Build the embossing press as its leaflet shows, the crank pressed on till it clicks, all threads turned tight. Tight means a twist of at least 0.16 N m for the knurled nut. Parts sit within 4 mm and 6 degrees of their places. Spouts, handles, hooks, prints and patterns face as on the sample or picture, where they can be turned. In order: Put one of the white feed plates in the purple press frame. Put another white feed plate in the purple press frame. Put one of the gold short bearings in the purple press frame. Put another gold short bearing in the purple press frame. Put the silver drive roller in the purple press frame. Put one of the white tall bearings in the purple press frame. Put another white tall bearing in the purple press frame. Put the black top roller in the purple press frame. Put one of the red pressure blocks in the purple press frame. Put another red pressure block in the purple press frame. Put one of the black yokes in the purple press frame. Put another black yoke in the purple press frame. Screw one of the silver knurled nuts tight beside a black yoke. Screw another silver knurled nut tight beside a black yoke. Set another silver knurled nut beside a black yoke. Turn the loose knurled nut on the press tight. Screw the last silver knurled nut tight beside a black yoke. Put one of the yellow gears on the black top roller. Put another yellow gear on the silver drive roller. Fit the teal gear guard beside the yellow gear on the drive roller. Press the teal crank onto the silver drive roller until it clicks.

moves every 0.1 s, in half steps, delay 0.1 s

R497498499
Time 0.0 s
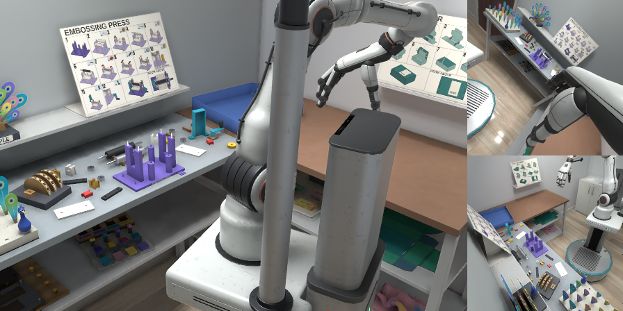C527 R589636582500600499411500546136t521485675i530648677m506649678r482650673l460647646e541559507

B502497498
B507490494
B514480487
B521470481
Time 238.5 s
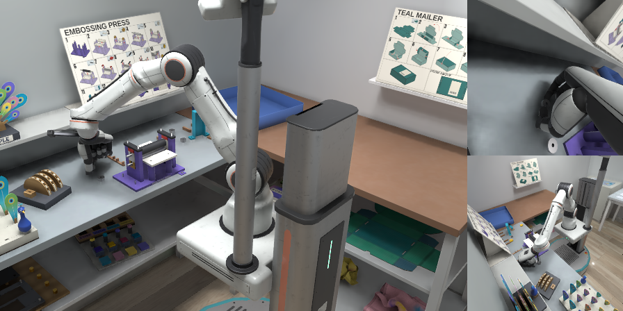C527 R381728645500600500489500599009t525545654i525587656m509564590r486560581l469559573e472608583

R531482475
R535478471
R538474467500498500500
R536468468t500505499i501495498r500501499
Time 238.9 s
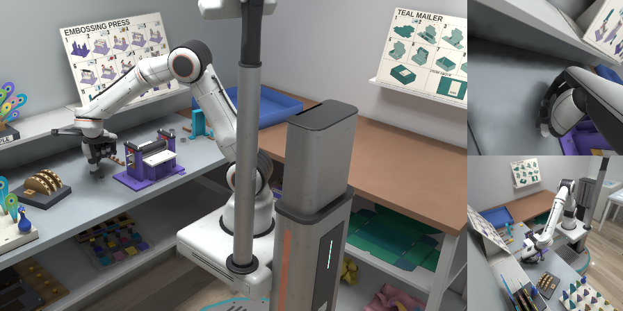C527 R387724639500600500489500599009t525545654i525587656m509564590r486560581l469559573e477604580

R531454475499494498500t500506499i501494498m500500499
R522436481497488499500t500507498i501493497r500501499l500501499
R524422489497480499500i501492497
R531414497499474498500t501508497
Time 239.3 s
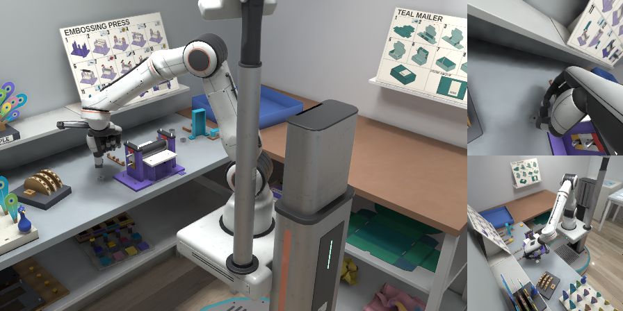C527 R393713634500600500482500598008t524545654i525586656m509564589r486560580l469560573e488599575

R547418501499472498500t501509497i501491496r500501499
R567426503498470501500
R578438502498472501500
R583442504500472500500
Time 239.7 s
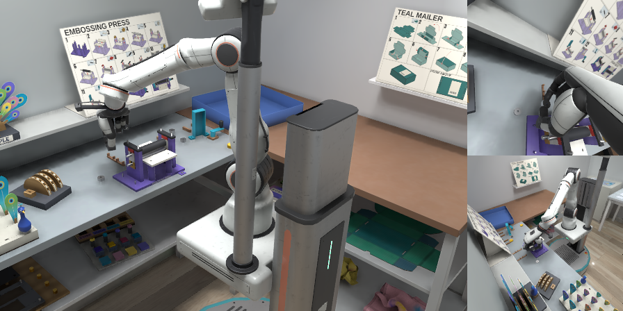C527 R404697634500600500461500592008t524545654i525586657m509564589r486561579l469560572e507593570

R571454503499476498500
R552474503499482498500
R529494502499490498500
R513506501
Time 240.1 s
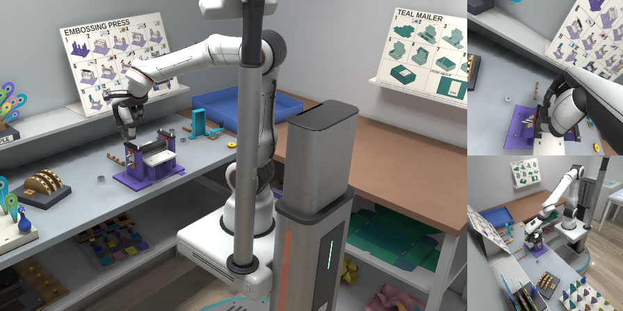C527 R417689635500600501447500585008t524545654i525586657m509564589r486561579l469560572e525593563

R504508500
Rt501505498i501494497
Rt501503499i501496498
hold
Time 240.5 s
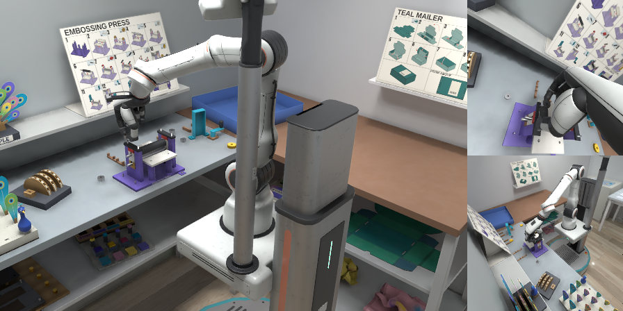C527 R418691635501600500447500585008t525545654i525586656m509564589r486561579l469560572e526593562

Rr499500500l501499501
Rm500500501
hold
R500500500
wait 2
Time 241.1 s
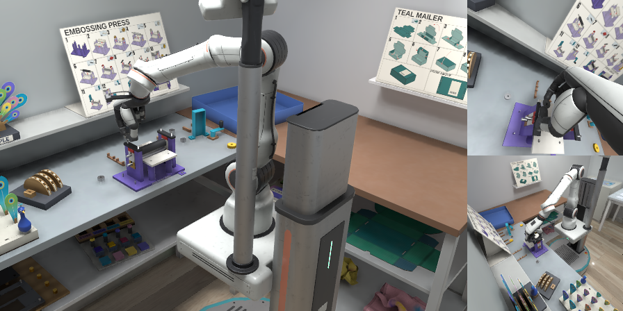C527 R418691635501600500447500585009t525545655i525586656m509564590r485561580l469559573e526593562

hold
R502500499
R499502498503500501500
R499504498
hold
R503504501
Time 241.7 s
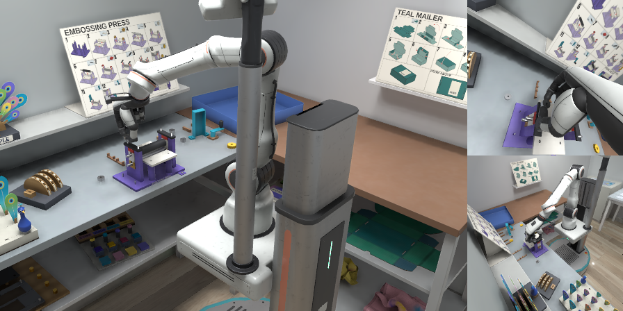C527 R418691634500600501447499585009t525545655i525586656m509564590r485561580l469559573e525593562

R503508501
R502510499
R500510500
R500510500
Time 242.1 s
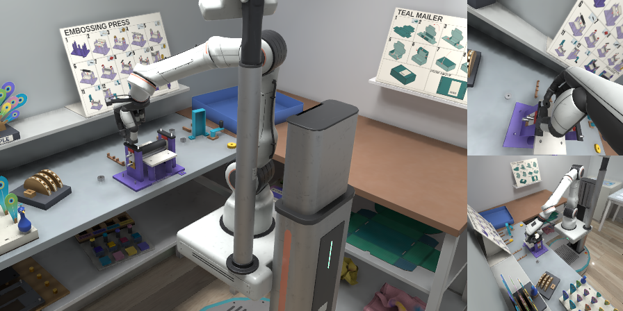C527 R418693634500600501447499585009t525545655i525586656m509564590r485561580l469559573e525593563

R502508499
hold
hold
R503502501498524501500
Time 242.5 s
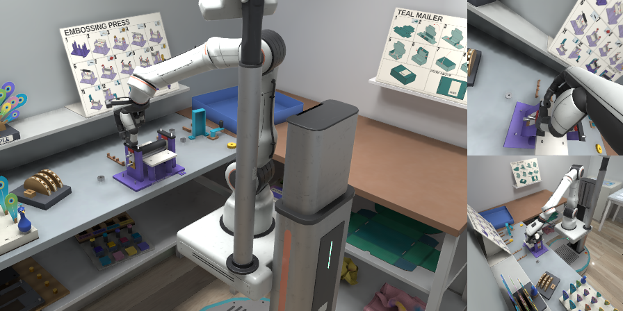C527 R418694634500600501447499584008t525545654i525586656m509564590r485561580l469559573e524592563

R502502499498550501500
R502502499497574499500t500505499
R502502499499590498500t500506498i500495498m500500499
R501502497501588497500i501494498
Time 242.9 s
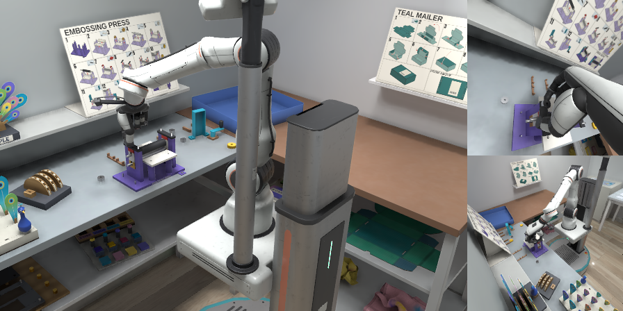C527 R418695634500600500476500597008t525545654i526586656m509564590r485561580l469559573e519592565

R501502497501572497500t501507498i501493498
R502502499499546498500t501503499i501497499
R504502500499520498500t500499500i500500499m500500501l500500501
R503502497t500498500i500501500l500500501
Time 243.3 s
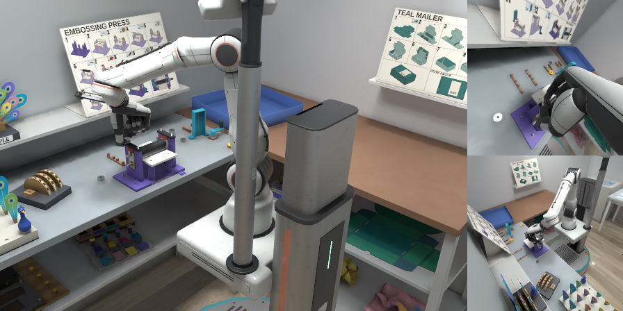C527 R418695634499600500528500596008t525546654i525586656m509564589r485561580l469559573e506594570

R502502490t500498500i499502500l501500500
R509500481l501500500
R519500469i500499500
R526502490
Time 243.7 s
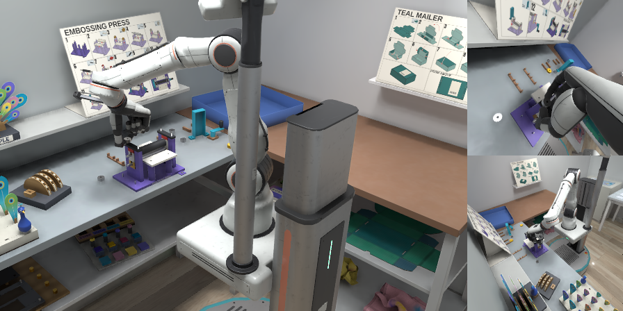C527 R418695633500600500531500595013t525543654i524591657m509564590r485561580l469559573e505594570

R524500529t500501500i501493498
R507498539t500501500i501495498
R481498515i500501500m500499506r500500504l501498503
R468498506m500498507r501500504l501497504
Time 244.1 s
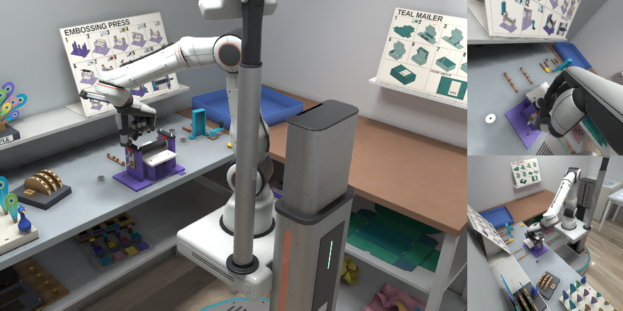C527 R422695635500600500530500595012t524542655i525587655m509564590r485561580l469559573e508593570

R468500521m500499505r501499502
R473498508t503504499r500499502l500500502
R480498470
R495498460m500500501r499499502l501500502
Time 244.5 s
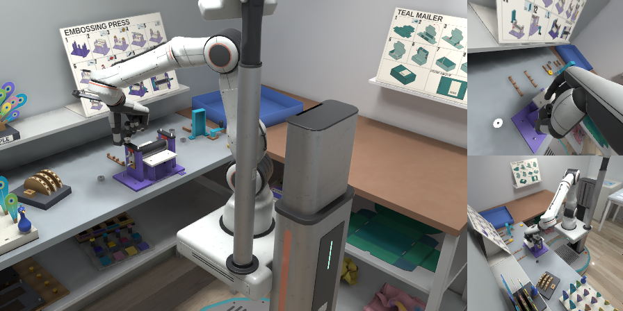C527 R415695637501600500530500595012t525542655i525589656m509562597r486560584l469556577e502595572

R520498486t499500500m500500504r500498504l501500502
R529500507m500500505r500498504l501500502
R524500509t499499500m500500503r500500503l501500502
Rr500500502l501500502
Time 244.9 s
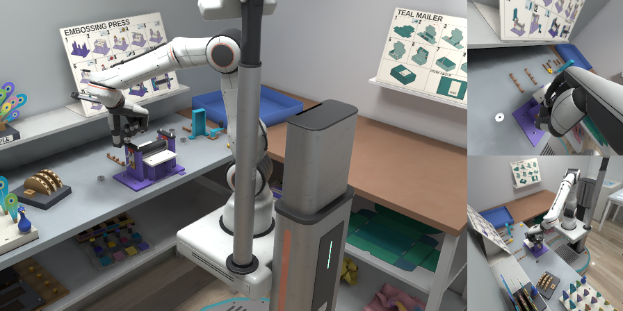C527 R417695633500600500530500595010t525544654i525591657m509562601r486558588l469556580e504594571

R505498502i500498500
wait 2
R502500499
R503498497
R504498489
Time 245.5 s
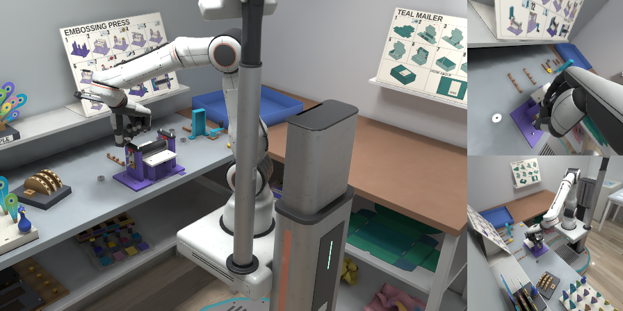C527 R418695634500600500530500595010t524544654i525589657m509562602r486558590l470556582e505594570

R512498479
R522498475
R527498506i500495498
R520500539
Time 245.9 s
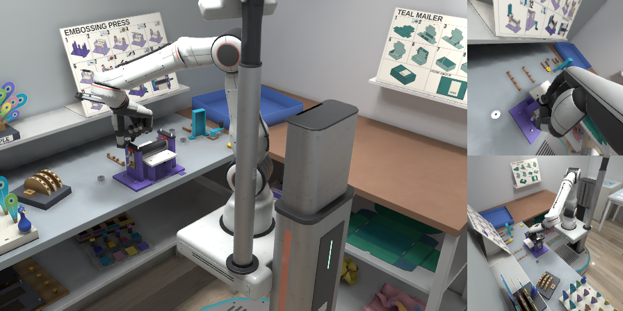C527 R420695631500600500531500595012t524544654i524592658m509562602r486558590l470556582e507593569

R497498532i500498499m500500501
R474498505i500501500m500500502r500499502l500499502
R467498509
R470500522t503504499
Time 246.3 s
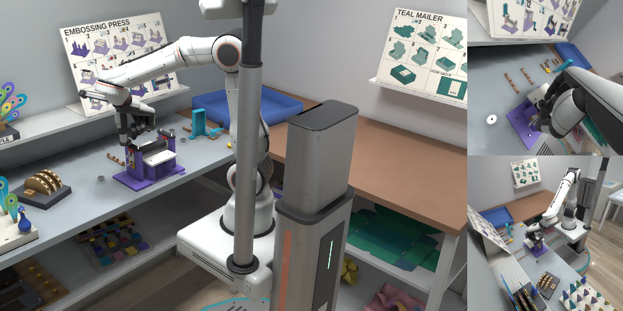C527 R420695635500600500530500595013t522541655i525588656m509562602r486558591l470556582e506594570

R476500495t504505499
R483500462t503507498
R505498467t501503499
R530498493t499500500m500500501
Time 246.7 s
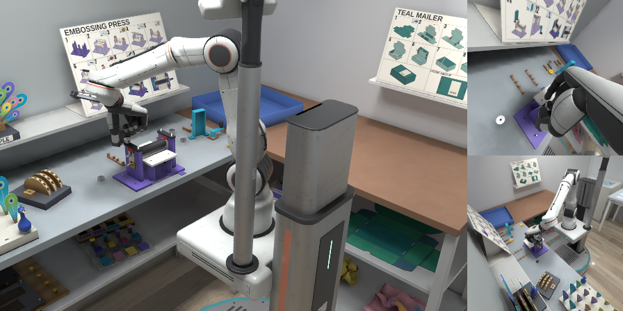C527 R415695633501600500530500595010t526545654i525590656m509562603r486557592l469555583e502594571

R540500491t499499501
R534498478
R527498506t499499500i500496499
R520498539i500495499
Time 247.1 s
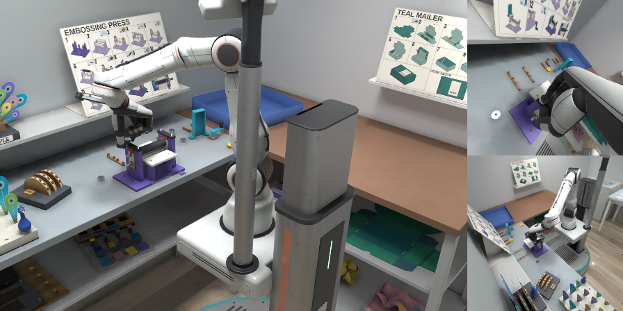C527 R420695631500600500530500595011t525544655i524592657m509562604r486557592l469555583e508593569

R497498532i500498500m500500501r500500501
R474498505i500501500l501500501
R467498509i500501500
R470500522t504504499
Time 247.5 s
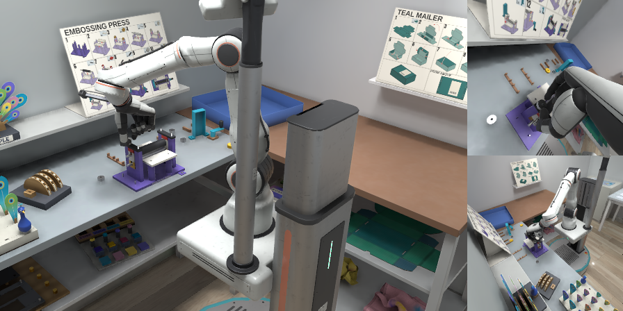C527 R420695635500600500530500595013t522541655i525589656m509561605r486557593l470555584e506594570

R476500495
R483500462t503507498
R508498468t500503499
R530498493t499500500
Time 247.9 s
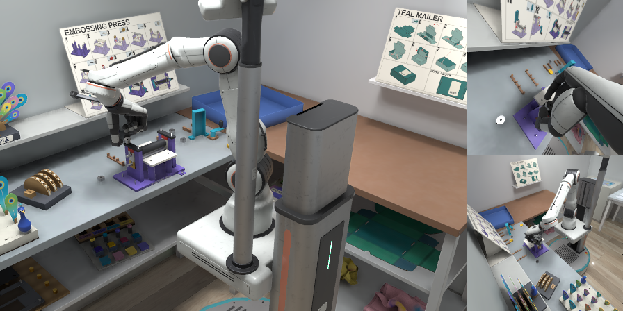C527 R415695633501600500530500595010t526545654i525590656m509562605r486557593l470555584e502594571

R540500491t499499501
R534498478i500496499
R527498506
R520500539i500495499
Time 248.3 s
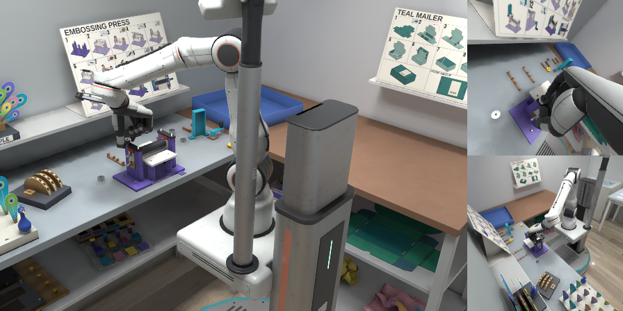C527 R420695631500600500530500595011t525544655i524592657m509562605r486557593l470555584e508593569

R498500534i500498500
R475498507i500501500
R465498509t502503499i500501500
R470500520t503504498
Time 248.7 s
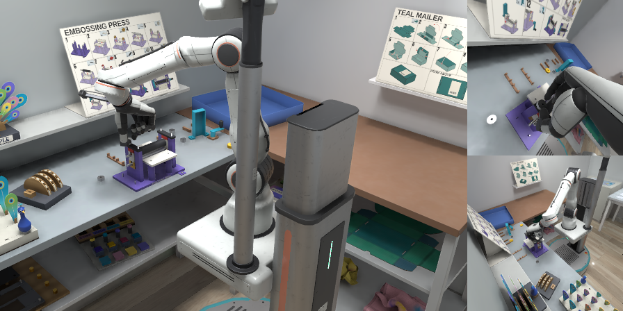C527 R420695635500600500530500595013t522541656i525589657m509562605r486557593l470555584e506594570

R476500495t503505498
R485498463t502507498
R508498468t501503499
R530498493t499500500
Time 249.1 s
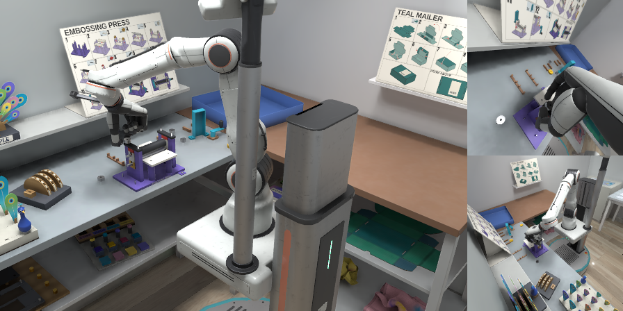C527 R415695633501600500530500595009t525545654i525589657m509562605r486557593l470555584e502594571

R539500489t499498501
R534500478i500497499
R528500505i500496498
R520500539
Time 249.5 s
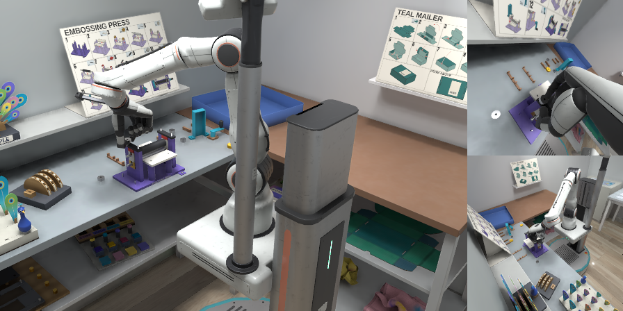C527 R420695631500600500530500595011t525544655i524592658m509562605r486557593l470555584e508593569

R498498534
R475498507i500500501
R465498509
R470500520t503504498
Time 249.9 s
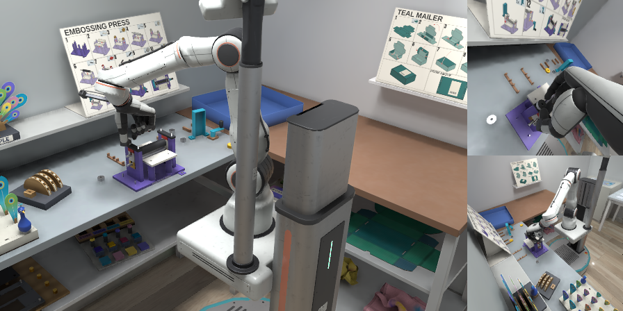C527 R420695635500600500530500595013t522541656i525589656m509562605r486557593l470555584e506594570

R476500495
R483498462t503507498
R505498467t501504499m500500501
R531498495t499500500
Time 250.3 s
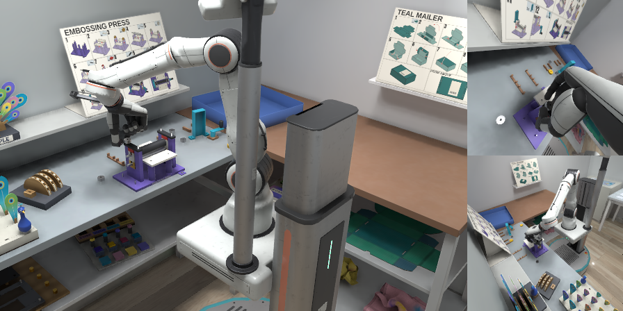C527 R414695633501600500530500595010t525544654i525590657m509562605r486557593l470555584e502594571

R540500491i500497498
R534498478t499498501i500497499
R528498505i500496498
R522500538
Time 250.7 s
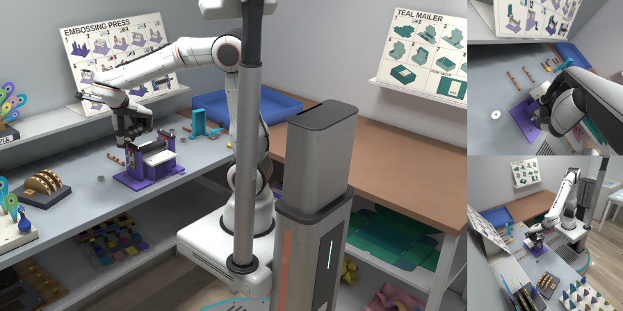C527 R420695631500600500530500595011t524544654i524593658m509562606r486557593l470555584e507593569

R497500532
R474500505i500500501
R465498509
R470500522t504504499
